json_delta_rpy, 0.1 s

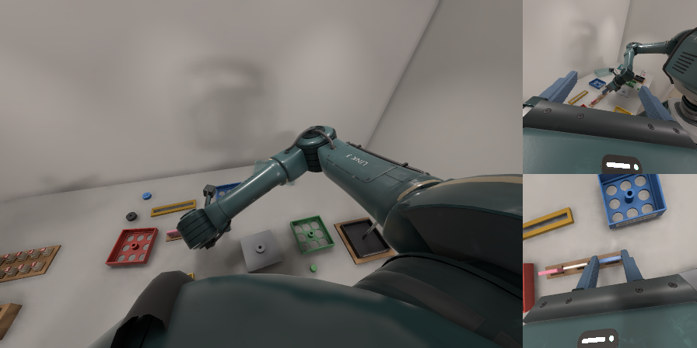R 422 -21 38, 53 -12 -84, -23 -97 0, 39. L 318 331 331, 32 -95 -7, -95 -32 -7, 110. Base. Head -25 45. Camera 103 -34 534, 64 -30 -71, -42 -91 0

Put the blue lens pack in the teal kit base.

{"right": {"position": {"x": 0.1, "y": -0.1, "z": 7.8}, "grip": 0.32}}
